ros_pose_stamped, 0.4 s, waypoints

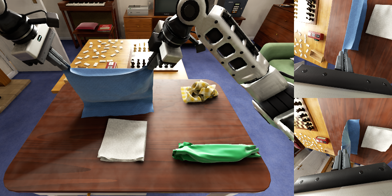R 506 -14 1037, 34 39 -86, -90 -15 -42, 2. L 504 276 1036, 34 -20 -92, -94 0 -35, 2. Base. Head 0 46. Camera 121 0 1276, 70 0 -72, 0 -100 0
right_pose: {position: {x: 0.5060, y: -0.0142, z: 1.0365}, orientation: {x: -0.757, y: 0.596, z: -0.014, w: 0.267}}
right_gripper: {position: 0.0021}
left_pose: {position: {x: 0.5044, y: 0.2756, z: 1.0363}, orientation: {x: -0.680, y: 0.705, z: -0.193, w: 0.057}}
left_gripper: {position: 0.0018}
base: {forward: 0.0000, left: 0.0000, turn_left: 0.000}
head: {pan: 0.000, tilt: 0.799}

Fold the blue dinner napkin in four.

right_pose: {position: {x: 0.4958, y: -0.0138, z: 1.0838}, orientation: {x: -0.710, y: 0.646, z: 0.016, w: 0.279}}
right_gripper: {position: 0.0039}
left_pose: {position: {x: 0.4947, y: 0.2762, z: 1.0837}, orientation: {x: -0.685, y: 0.706, z: -0.173, w: 0.051}}
left_gripper: {position: 0.0038}
base: {forward: -0.0001, left: 0.0000, turn_left: 0.000}
